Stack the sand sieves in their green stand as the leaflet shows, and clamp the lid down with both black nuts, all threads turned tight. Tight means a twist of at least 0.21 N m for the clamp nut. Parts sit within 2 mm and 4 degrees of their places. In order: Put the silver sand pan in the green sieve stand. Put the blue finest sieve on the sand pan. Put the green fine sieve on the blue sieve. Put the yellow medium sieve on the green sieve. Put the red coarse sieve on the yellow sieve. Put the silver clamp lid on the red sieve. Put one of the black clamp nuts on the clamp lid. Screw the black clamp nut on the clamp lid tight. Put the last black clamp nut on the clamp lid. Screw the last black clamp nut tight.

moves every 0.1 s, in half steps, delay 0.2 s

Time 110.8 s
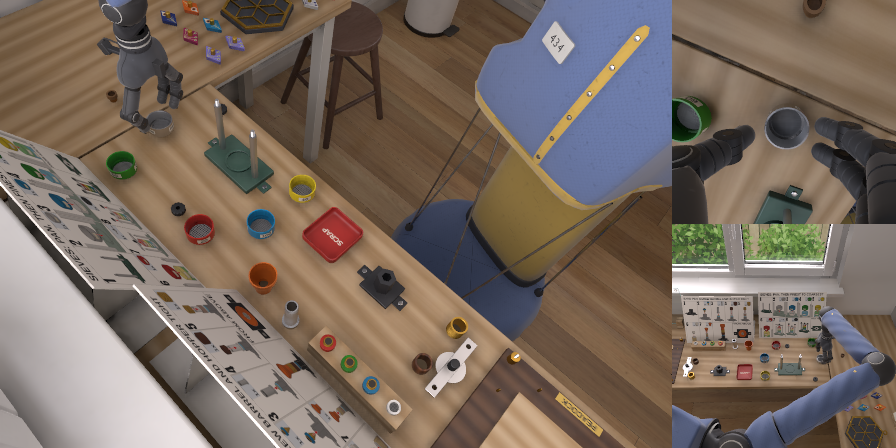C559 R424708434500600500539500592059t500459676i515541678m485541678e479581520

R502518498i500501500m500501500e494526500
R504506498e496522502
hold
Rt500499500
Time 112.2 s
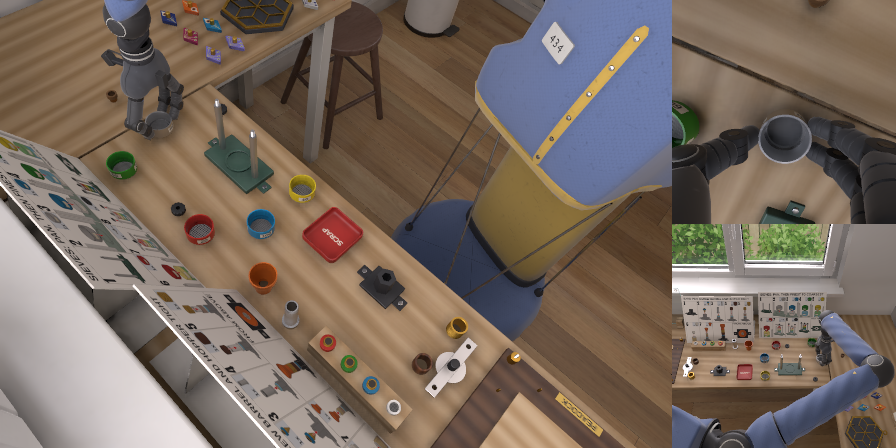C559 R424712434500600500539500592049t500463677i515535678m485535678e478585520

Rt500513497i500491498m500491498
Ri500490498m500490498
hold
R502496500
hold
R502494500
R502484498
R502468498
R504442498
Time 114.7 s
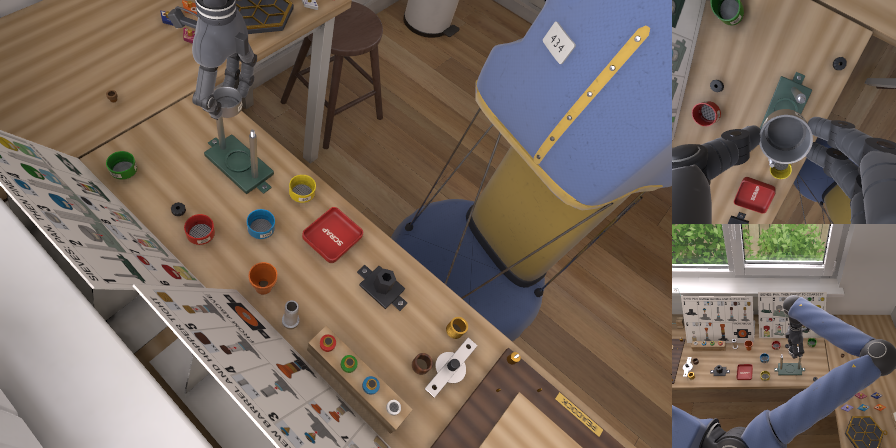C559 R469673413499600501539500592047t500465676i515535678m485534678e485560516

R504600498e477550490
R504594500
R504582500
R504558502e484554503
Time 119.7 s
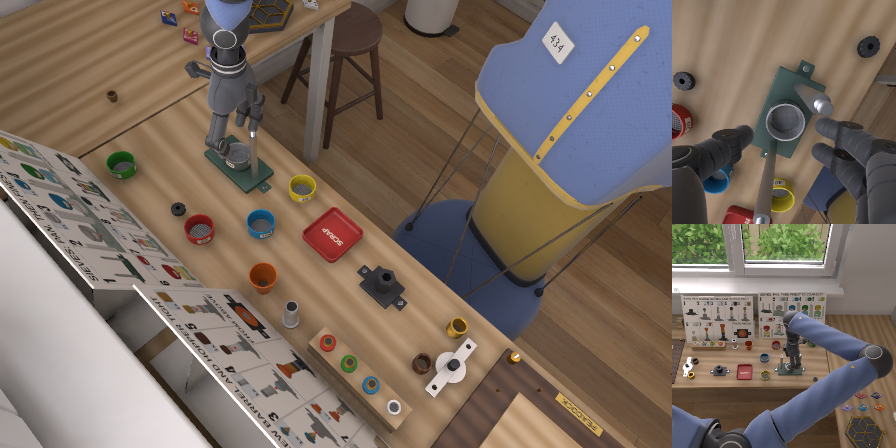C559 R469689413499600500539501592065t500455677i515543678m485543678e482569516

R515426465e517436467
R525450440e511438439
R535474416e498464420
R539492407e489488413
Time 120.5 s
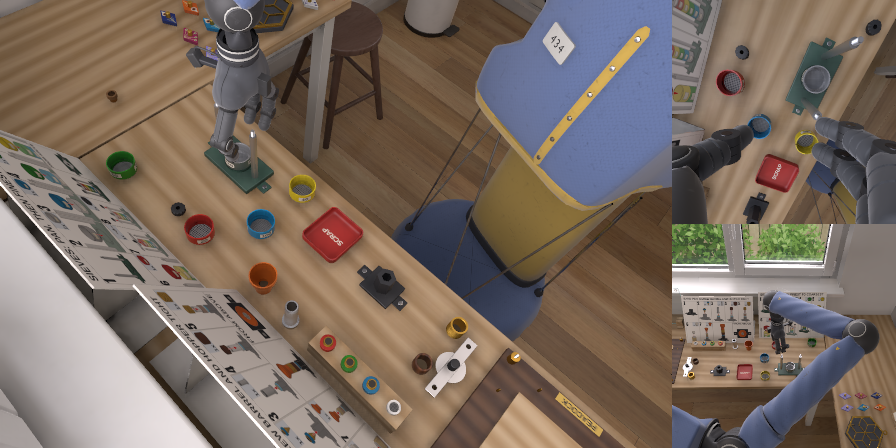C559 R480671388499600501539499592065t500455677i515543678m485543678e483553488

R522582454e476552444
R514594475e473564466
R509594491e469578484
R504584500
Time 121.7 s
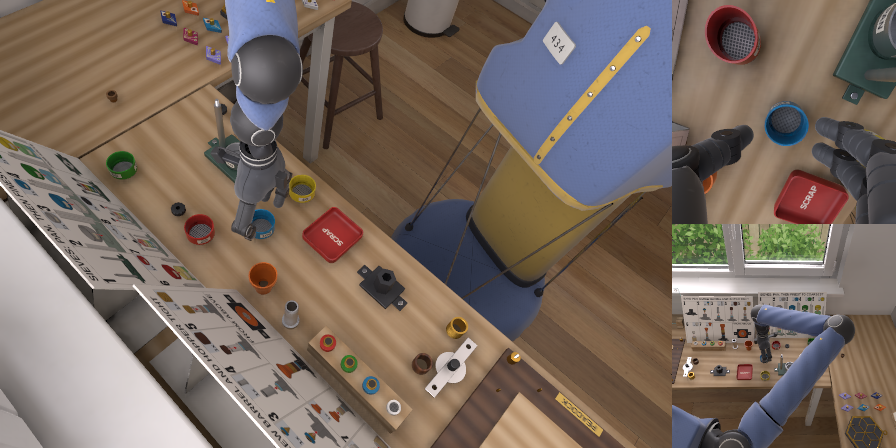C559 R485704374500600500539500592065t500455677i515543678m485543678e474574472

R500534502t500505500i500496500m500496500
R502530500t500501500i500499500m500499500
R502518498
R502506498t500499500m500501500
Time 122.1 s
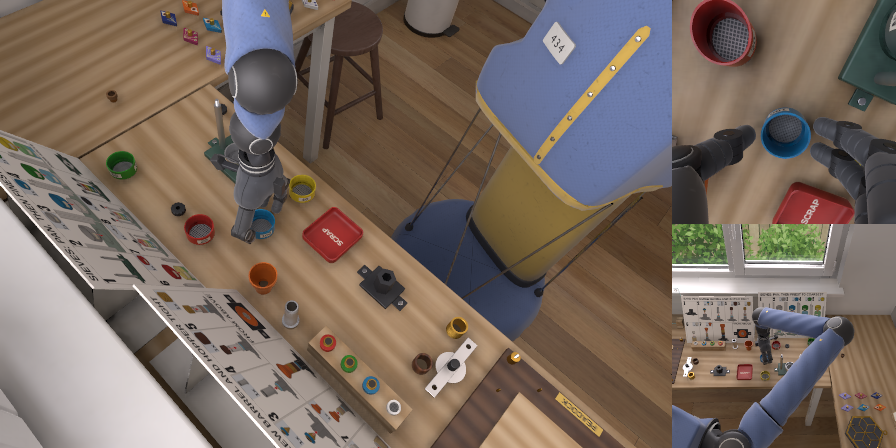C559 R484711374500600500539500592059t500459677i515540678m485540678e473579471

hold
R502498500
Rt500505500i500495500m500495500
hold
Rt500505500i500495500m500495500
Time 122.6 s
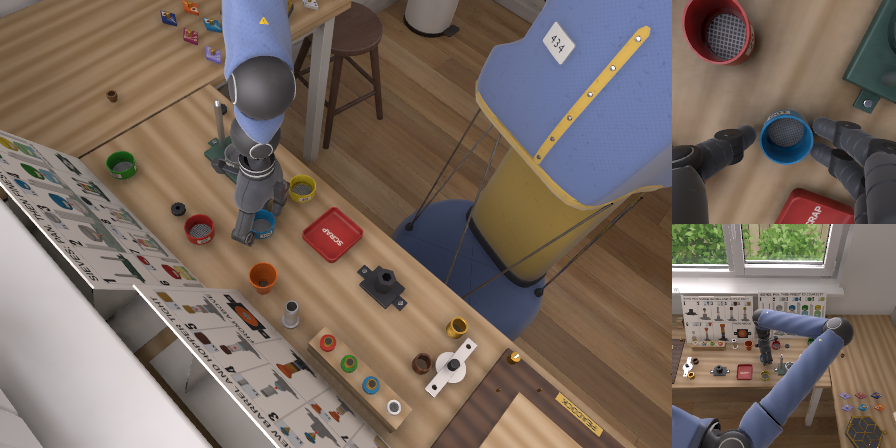C559 R484712374500600500539500592059t500459677i515540678m485540678e473579471

Rt500505500i500495500m500495500
Rt500505500i500495500m500495500
Rt500501500i500495500m500499500
Rt500504499i500497499m500497499
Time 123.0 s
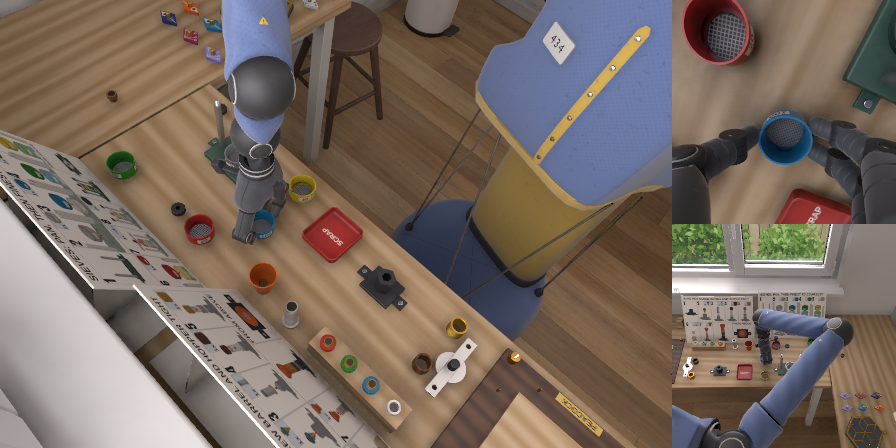C559 R484712374500600500539500592049t500463677i515534679m485535679e473579471

Rt500509497i500494498m500493498
Rt500514496i500492497m500490497
Rm500491498
Ri500491498m500490498
hold
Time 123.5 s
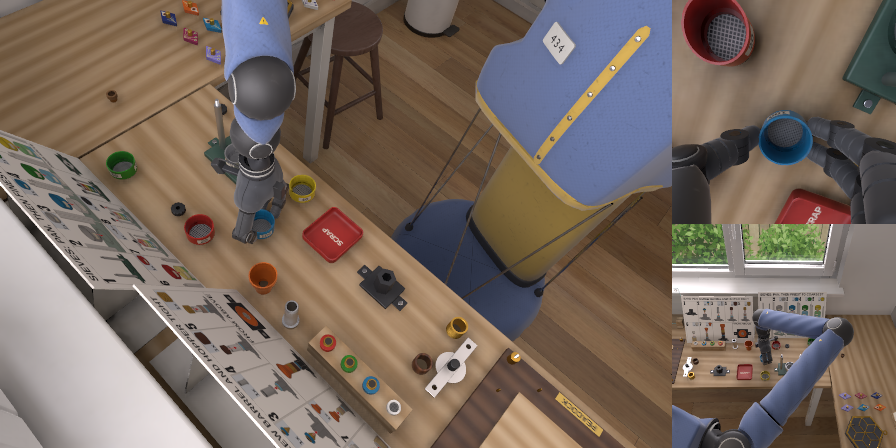C559 R484712374500600500539500592047t500465676i515534678m485535678e473579471

hold
R502486500
R502470500e506482504
R502446498e509468509
R504422498e513456513
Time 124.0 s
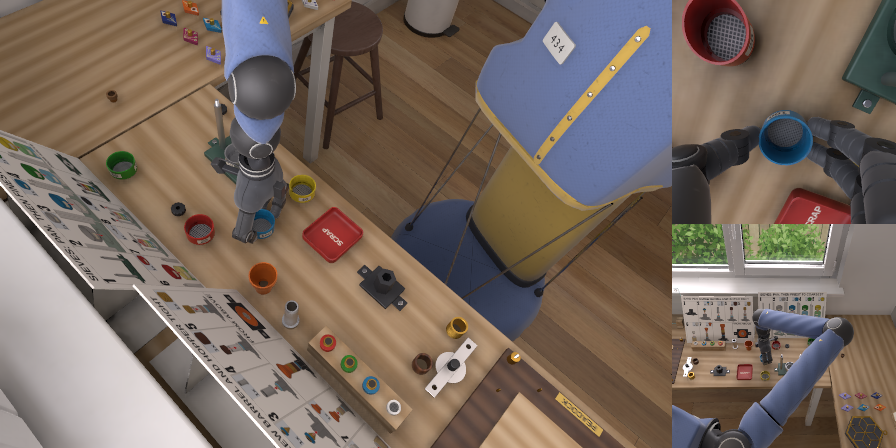C559 R484711374500600500539500592047t500465676i515534678m485534678e474577471

R504406498
R502398500
R498396506
R495398514e522446530
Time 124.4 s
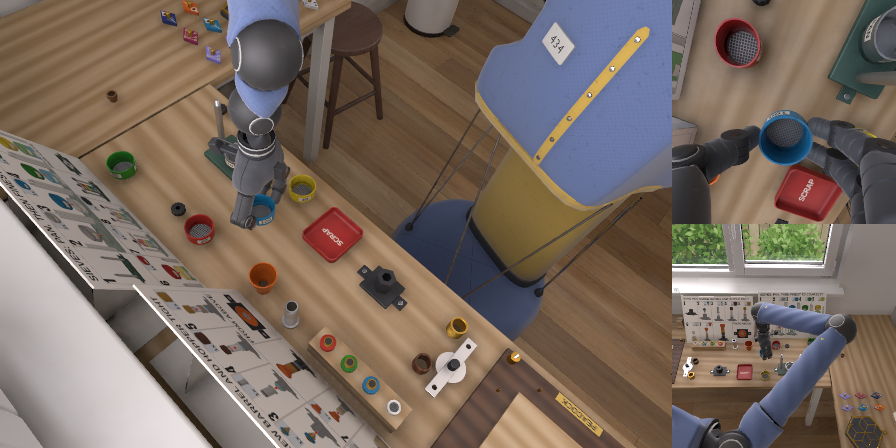C559 R485693374499600500539501592047t500465676i515534678m485534678e477566475

R487406533e521452546
R482418553e519462564
R472442572e524460574
R467464586e530460579
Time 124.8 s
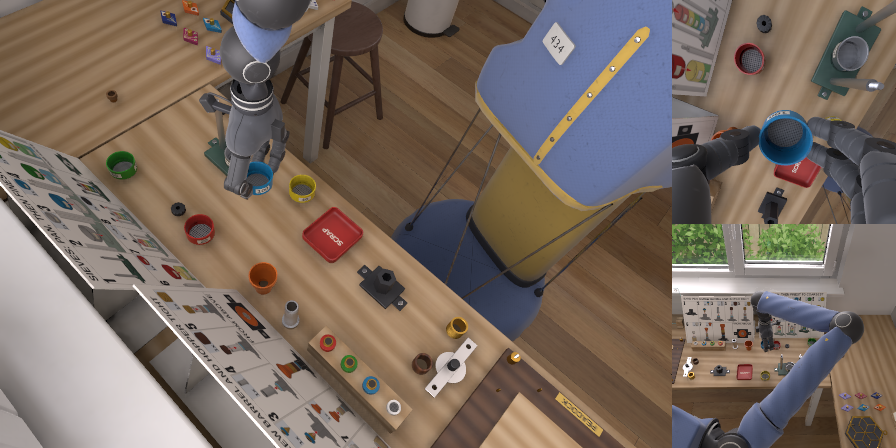C559 R481670382499600500540501592047t500465676i515534678m485534678e482555487

R467482594e521482586
R467492594e513506587
R469502584e510514577
R474510572
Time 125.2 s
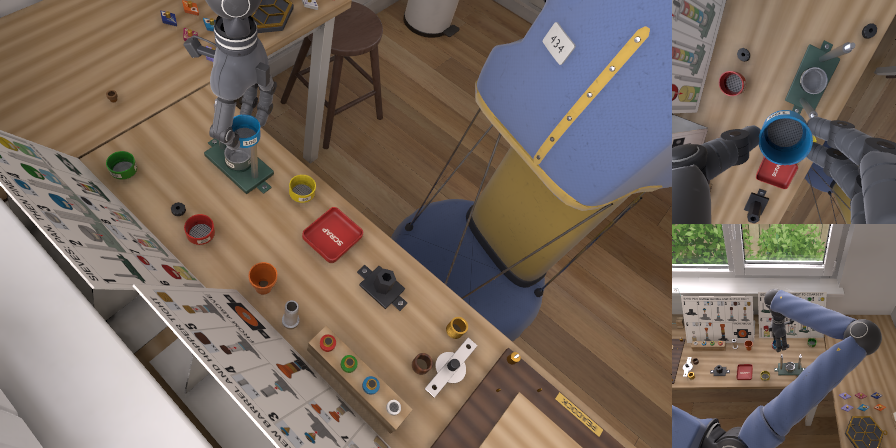C559 R475666399499600500539501592047t500465676i515534678m485534678e487550506

R484530545
R494556522e481548515
R500582506
R500594502
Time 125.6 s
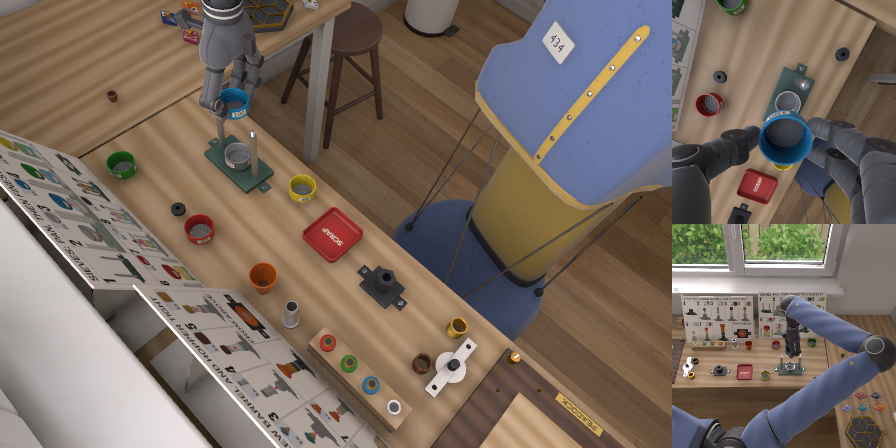C559 R470671413500600500539500592047t500465676i515534678m485534678e487557515

R502590500
R504576500
R504552500e487532493
R504530500e492518497
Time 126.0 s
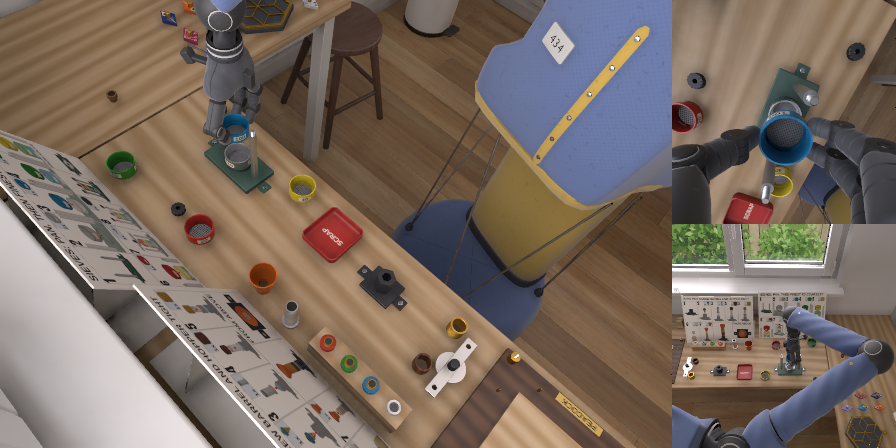C559 R469691413500600501539499592047t500465676i515534678m485534678e481568513

R504512498e496510502
hold
hold
R502506500
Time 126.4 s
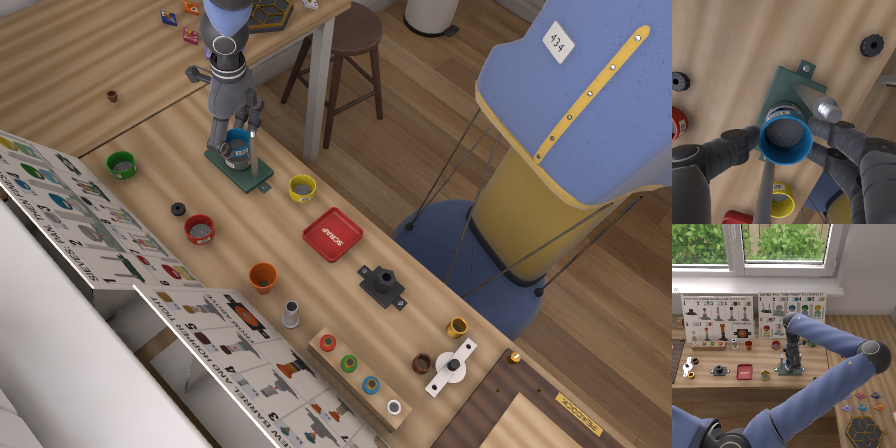C559 R469698413500600500539500592047t500465676i515534678m485534678e480570512

R502514500
R502516500
R502514500
R502512500
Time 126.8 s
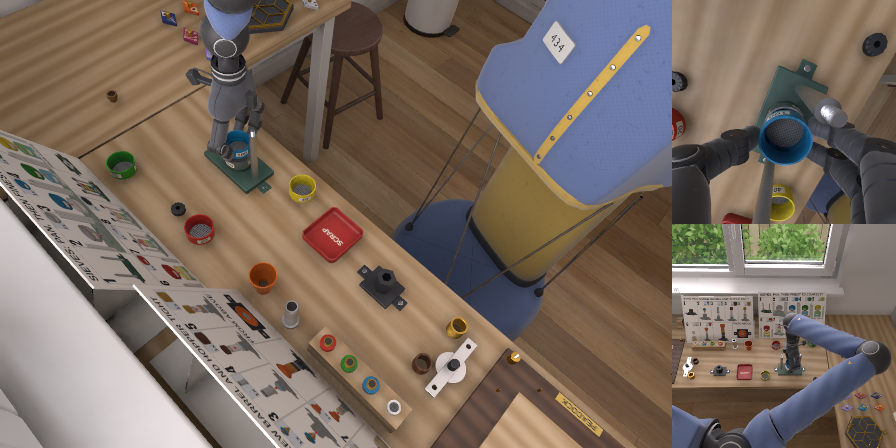C559 R469700413500600500539500592047t500465676i515534678m485534678e480571512

R502510500
R502504498
hold
hold
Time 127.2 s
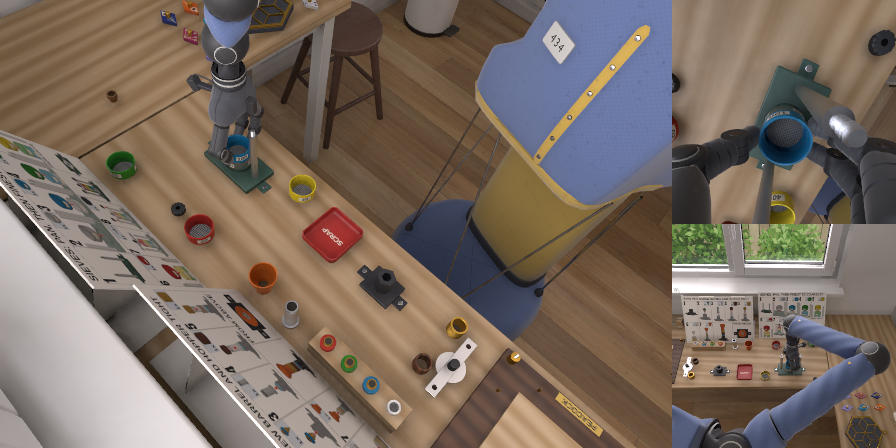C559 R469703413500600500539500592047t500465676i515534678m485535678e479573511

Rt500509498i500493499m500493499
Rt500503500i500498500m500497500
Rt500499500i500501500m500501500
Rt500498500i500502500m500502500
Rt500497500i500503500m500503500
Rt500497500i500503500m500503500
hold
Rt500498500i500502500
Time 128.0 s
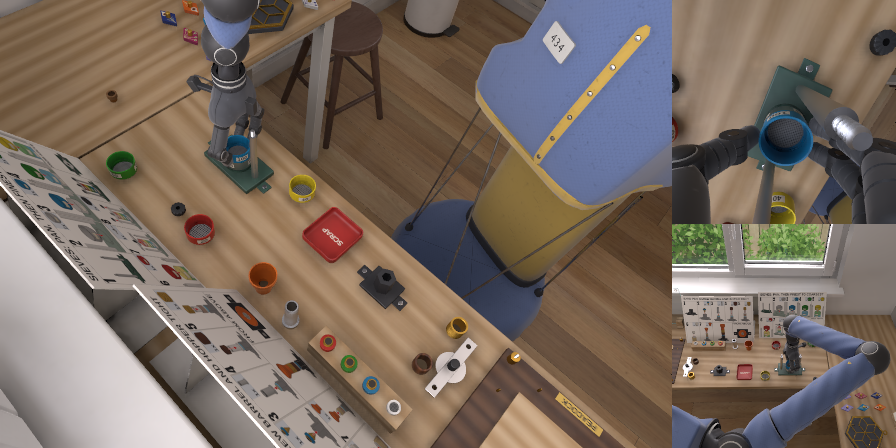C559 R469703413500600500539500592055t500461676i515538678m485538678e479573511

hold
hold
Rt500499500i500501500
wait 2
R502486500
R502472500t500498500i500502500m500502500
R502448498
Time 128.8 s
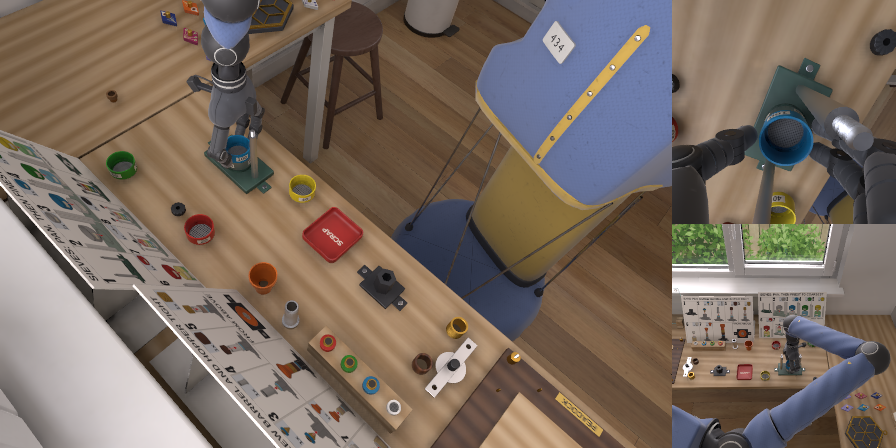C559 R469702413499600500539500592057t500460676i515539678m485539678e479573512

R502428498e515466509
R504412498e521454512
R502402498e523452512
R492404497
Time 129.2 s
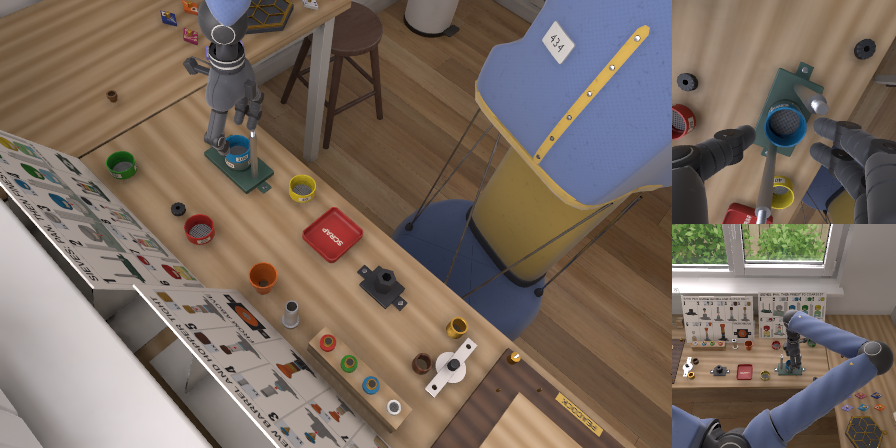C559 R469688413499600500540501592060t500458676i515541678m485541678e483565514

R478418494
R453444490
R427468486e496492474
R411486485e491496463
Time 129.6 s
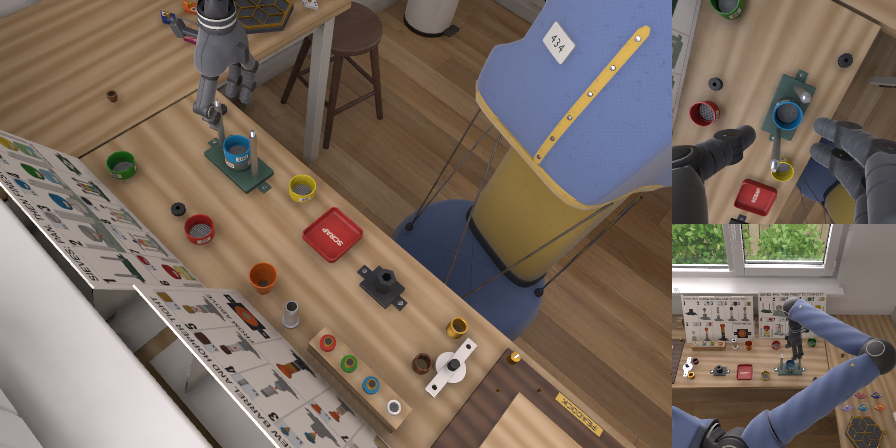C559 R461670412500600500539500592060t500458676i515541678m485541678e486557515

R405496483e487502459
R405502483e485510455
R405508485e484514451
R407520485
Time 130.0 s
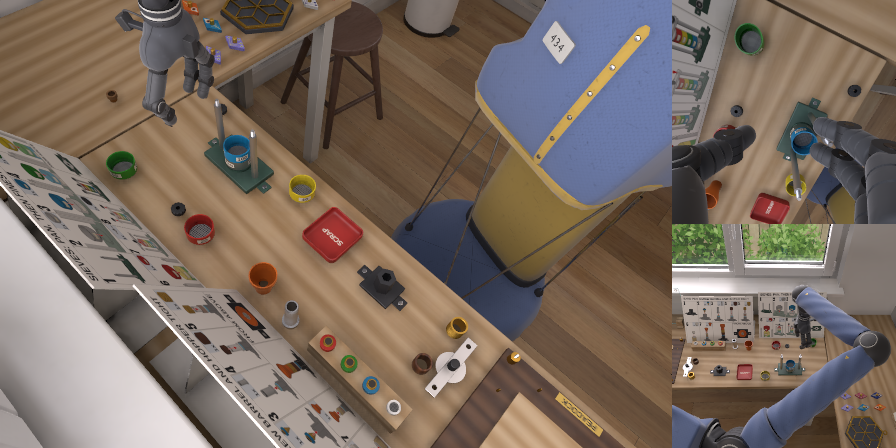C559 R442670409501600500539500592060t500458676i515541678m485541678e484557506

R409532485
R419550488
R429562488
R443576490
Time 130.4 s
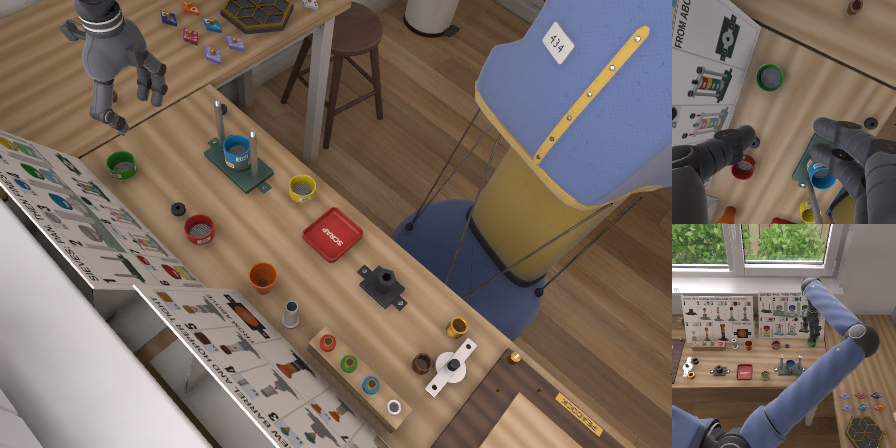C559 R422677406501600500539499592060t500458676i515541678m485541678e480562494

R458584493e479552464
R476584496e480558478
R490574497e478572496
R498554500e482562503
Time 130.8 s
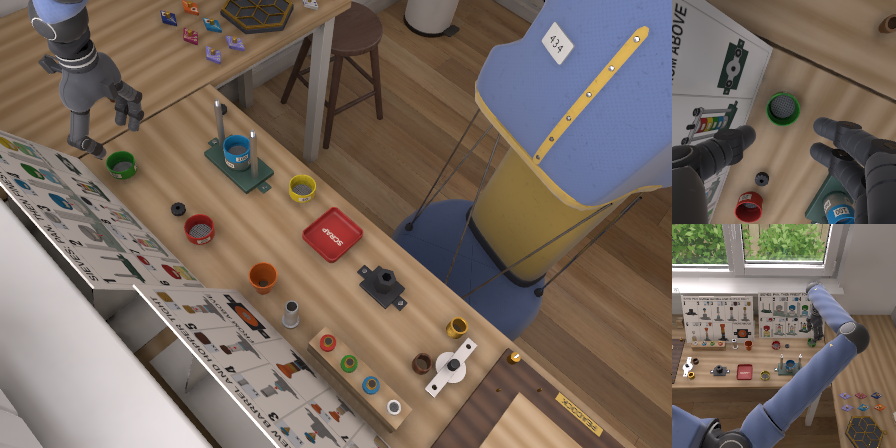C559 R412695404501600501539499592060t500458676i515541678m485541678e475573486

R502532500
R504512498
hold
R502496500
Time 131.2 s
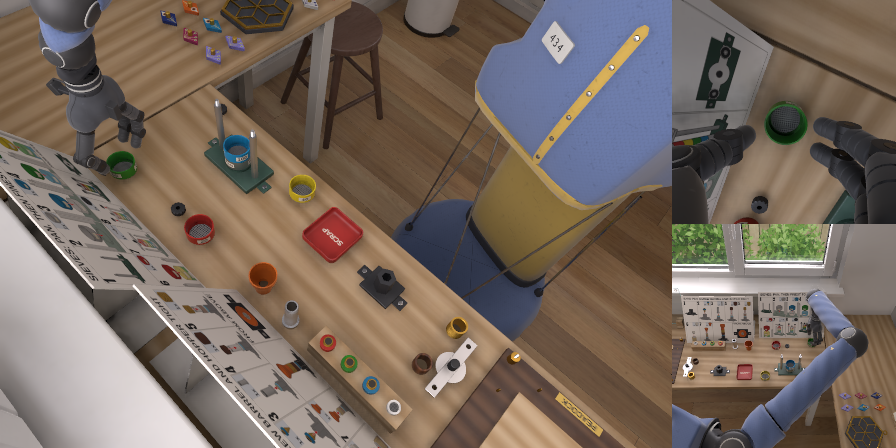C559 R411703404500600500539500592060t500458676i515541678m485541678e473581487

hold
R502498500
hold
R502500500
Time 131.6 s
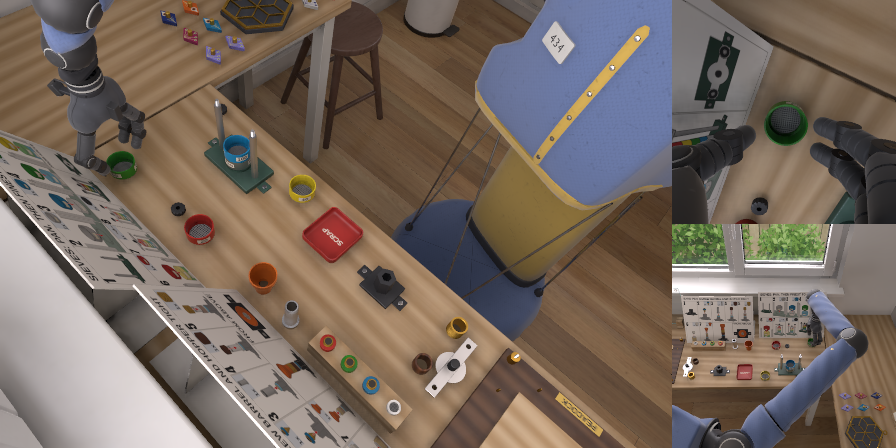C559 R411703404500600500539500592060t500458676i515541678m485541678e473581488

R500508502
R498520502
R500532500
R502534500
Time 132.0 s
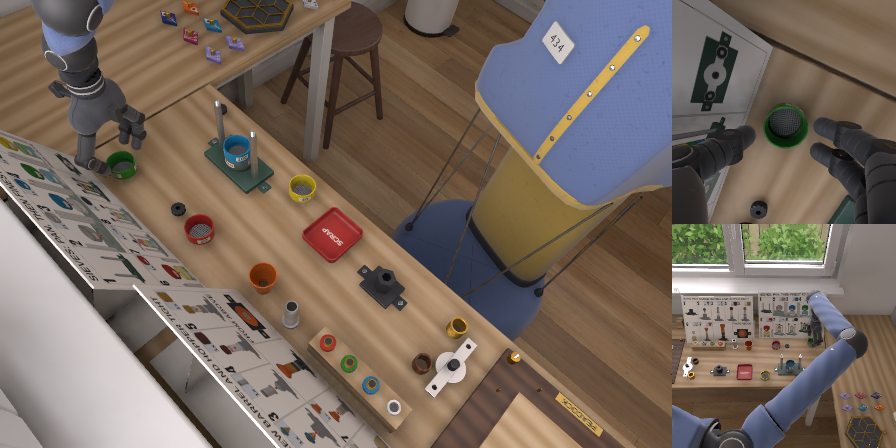C559 R410706404500600500539500592060t500458676i515541678m485541678e472583487

R502524500
R502510500
hold
hold
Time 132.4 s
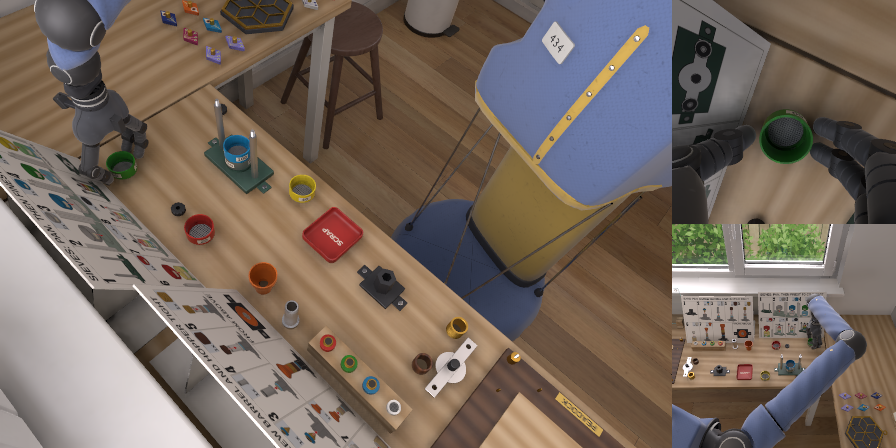C559 R410712405500600500539500592060t500458676i515541678m485541678e472586487

hold
R502498498t500505500i500495500m500495500
hold
Rm500495500
Rt500505500i500495500m500495500
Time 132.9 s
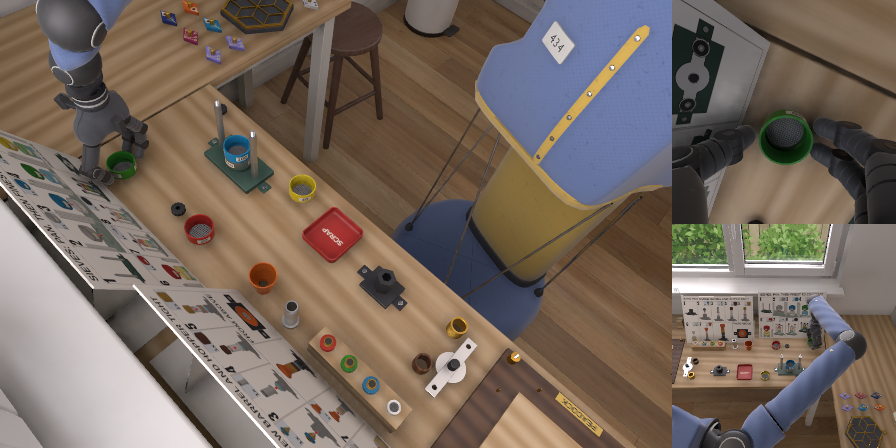C559 R410712404500600500539500592054t500461676i515538678m485538678e472586487

Rt500505500i500495500m500495500
Rt500499500m500499500
Rt500504499i500498499m500497499
Rt500509498i500495499m500494499
Rt500514497i500493498m500491498
Ri500492498
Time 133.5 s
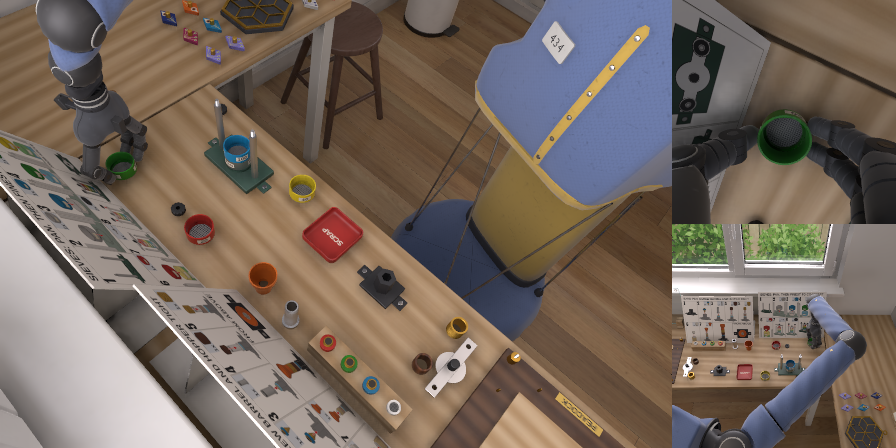C559 R410712404500600500539500592049t500464676i515535678m485535678e472586487

Ri500490498m500490498
hold
Rt500512497
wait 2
R502486500
R502470500
R504446500
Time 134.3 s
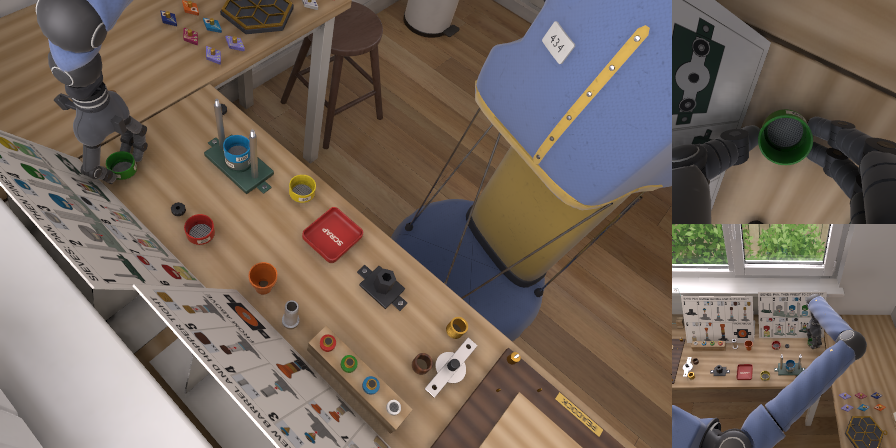C559 R410712404500600500539500592047t500464676i515534678m485534678e472586487

R504426500
R510408501e512454501
R518400499
R532400502
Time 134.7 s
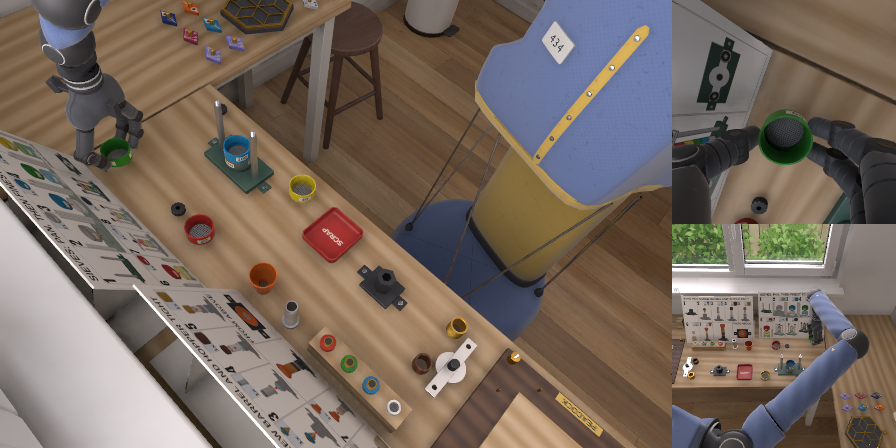C559 R412694405499600500539501592047t500464676i515534678m485534678e474577489

R544408505
R560418507
R573430510
R587444511e519468540
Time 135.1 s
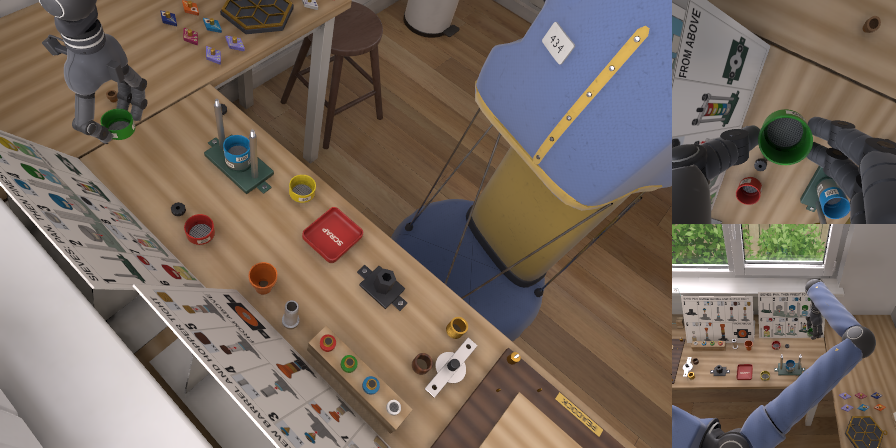C559 R420677406499600500540501592047t500464676i515534678m485534678e478567496

R595458511e519470540
R599474512e523462534
R603486514e521468534
R605492516e515488537
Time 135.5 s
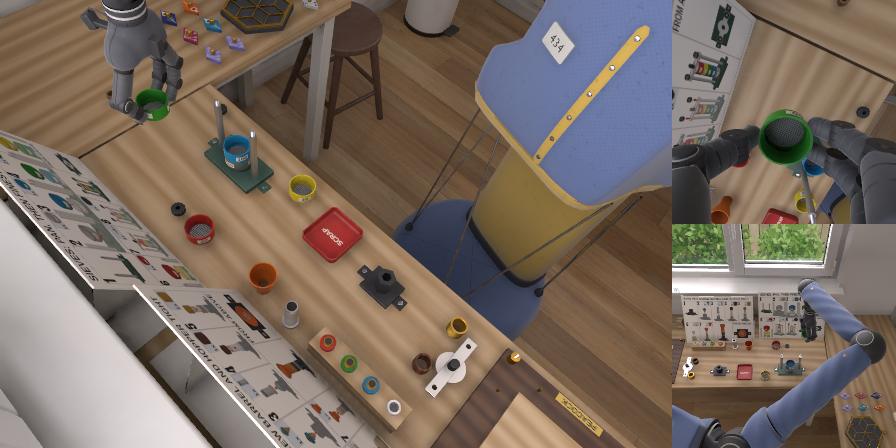C559 R440668409498600500539501592047t500464676i515534678m485534678e484558506

R603498514e509500535
R593510511e504508528
R581526510e498516522
R558552506e489530509
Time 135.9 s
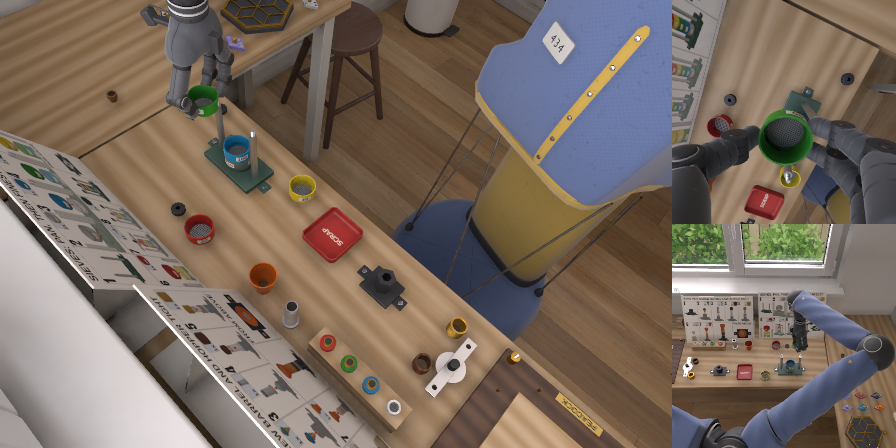C559 R463669412498600500540501592047t500464676i515534678m485534678e487556514

R532574502e482542501
R514582501e478546494
R506574500e476558498
R504550500e482550503
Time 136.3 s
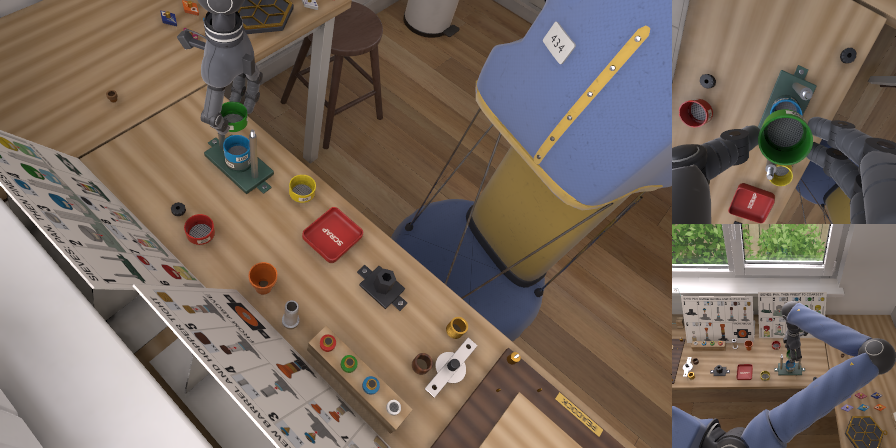C559 R469684413499600500539500592047t500464676i515534678m485534678e484563514

R504530502
R504510500
hold
hold
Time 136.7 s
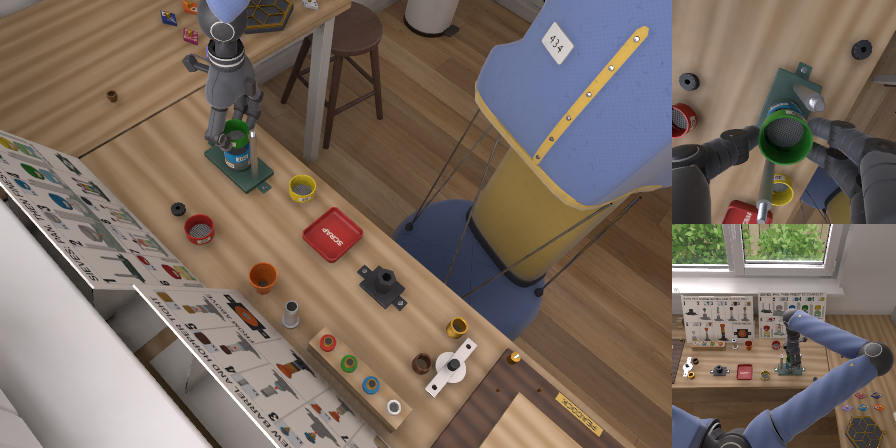C559 R469692414500600500539500592047t500464676i515534678m485534678e481569514

R502498498
hold
hold
R502504498
R502512498
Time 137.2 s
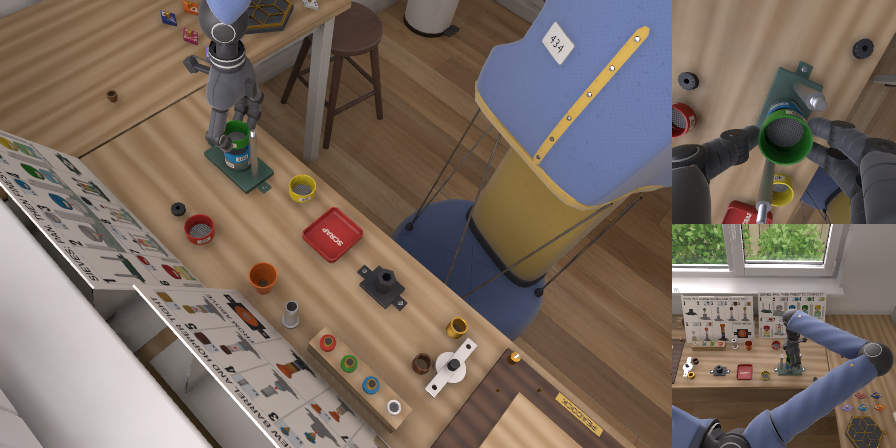C559 R469692413499600500539500592047t500464676i515534678m485534678e481569514

R502516500
R502516500
R502514500
R504510500
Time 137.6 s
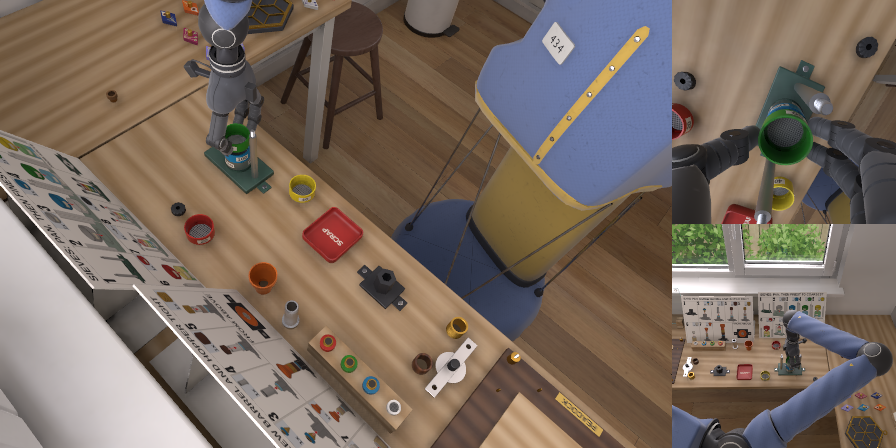C559 R469696413500600500539500592047t500464676i515534678m485534678e480572514

R504504500
hold
hold
Rt500509498i500493499m500492499
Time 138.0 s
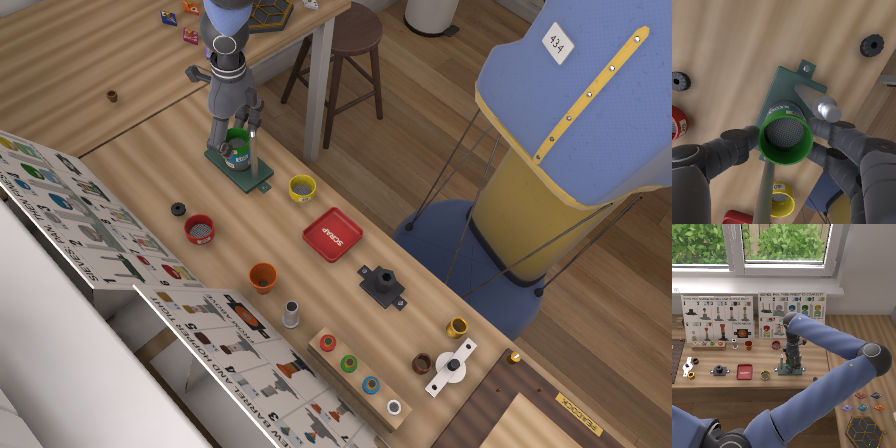C559 R469697413499600500539500592049t500464677i515535678m485535678e480573513

Rt500503500i500498500m500497500
Rt500499500i500501500m500501500
Rt500498500i500502500m500502500
Rt500497500i500503500m500504500
Rt500497500i500503500
hold
Rm500502500
Rt500499500i500501500
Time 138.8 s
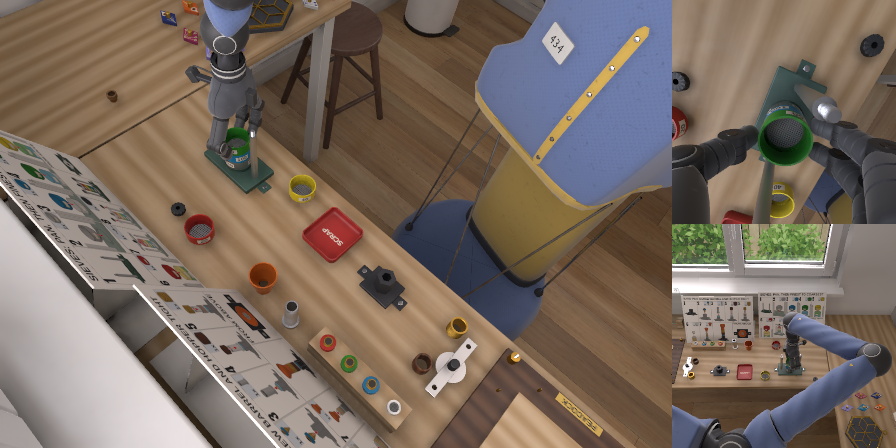C559 R469698413499600500539500592056t500460677i515539678m485539678e480573513

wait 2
R502488498
R502474498t500496500i500504500m500504500
R502450498i500505500
R504430498t500496500i500504500e513468507
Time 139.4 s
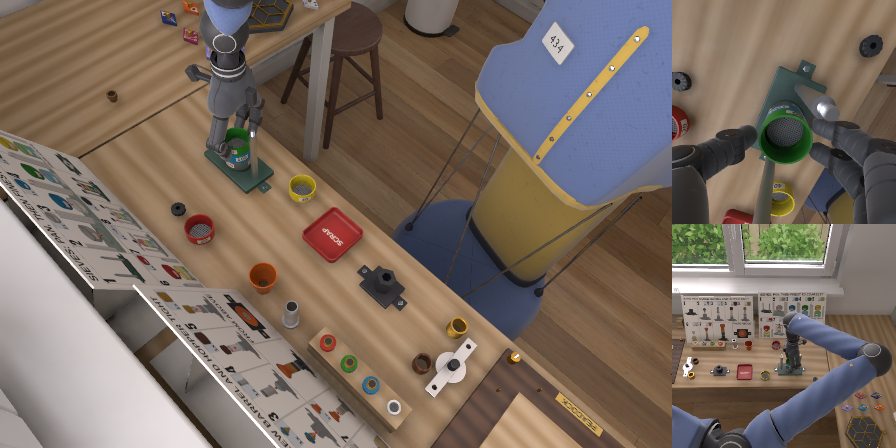C559 R469695413499600500539500592058t500459677i515539678m485540678e480572514

R506414496e517458507
R515408493e519456508
R531420486e516462499
R548438478e511468487
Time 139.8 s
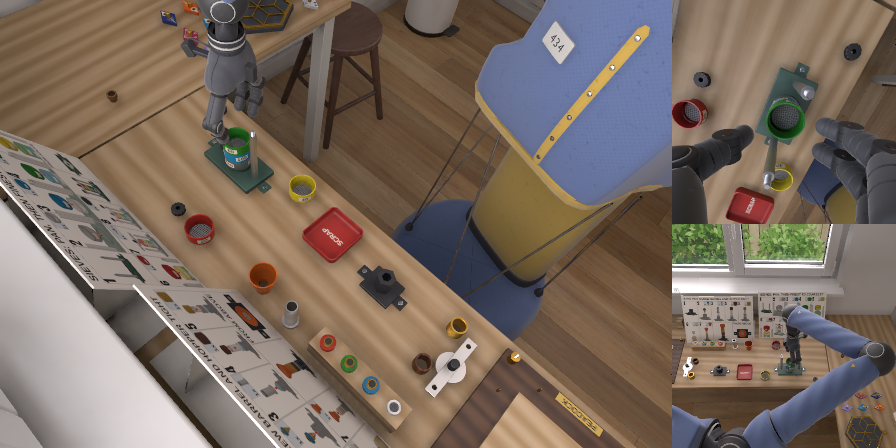C559 R471678413499600500540501592065t500455677i515543678m485543678e484562516

R567466467e502478474
R583492462e495490463
R587514461e489500457
R583532462e484510453
